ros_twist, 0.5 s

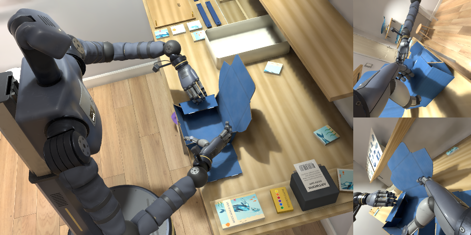R 495 -4 885, -12 98 -14, 99 12 1, 96, tips 15 -36 106, 21 130 107, 4 130 108, -12 131 104, -31 125 83. L 504 190 868, 41 -21 -89, 9 98 -19, 56, tips 15 -12 124, 21 -83 126, 4 -82 126, -13 -83 121, -27 -84 109. Base. Camera 350 -924 2030, 3 66 -75, 97 -19 -13

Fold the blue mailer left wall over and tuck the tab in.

right_twist: {linear: {x: -0.021, y: -0.005, z: -0.010}, angular: {x: 0.00, y: -0.03, z: 0.07}}
right_gripper: {position: 0.096}
right_thumb: {thumb_x: 0.000, thumb_y: 0.000, thumb_z: 0.000}
right_index: {index_x: 0.000, index_y: 0.000, index_z: 0.000}
right_middle: {middle_x: 0.000, middle_y: 0.000, middle_z: 0.000}
right_ring: {ring_x: -0.002, ring_y: -0.001, ring_z: 0.000}
right_little: {little_x: 0.000, little_y: 0.000, little_z: 0.000}
left_twist: {linear: {x: 0.008, y: 0.019, z: 0.034}, angular: {x: -0.23, y: 0.08, z: -0.01}}
left_gripper: {position: 0.049}
left_thumb: {thumb_x: 0.000, thumb_y: 0.000, thumb_z: 0.000}
left_index: {index_x: -0.004, index_y: -0.005, index_z: 0.001}
left_middle: {middle_x: 0.000, middle_y: 0.000, middle_z: 0.000}
left_ring: {ring_x: 0.000, ring_y: 0.000, ring_z: 0.000}
left_little: {little_x: 0.000, little_y: 0.000, little_z: 0.000}
cmd_vel: {linear: {x: 0.000, y: 0.000}, angular: {z: 0.000}}
